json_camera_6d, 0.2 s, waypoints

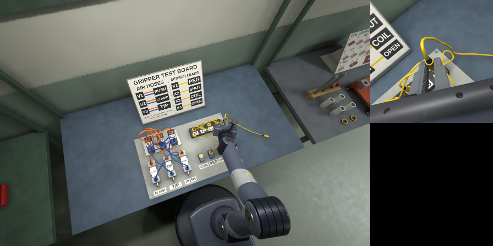R 208 -4 993, 11 -48 87, 98 17 -4, 12. Base. Camera 1086, 3 -39 -92
{"arm": {"position": [0.208, -0.004, 0.993], "rotation": [0.130, -0.860, -0.493, 0.985, 0.169, -0.036], "gripper": 0.012}, "base": [0.000, 0.000, 0.000]}

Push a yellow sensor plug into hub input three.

{"arm": {"position": [0.157, 0.015, 1.037], "rotation": [0.135, -0.856, -0.500, 0.985, 0.170, -0.025], "gripper": 0.000}, "base": [0.000, 0.000, 0.000]}
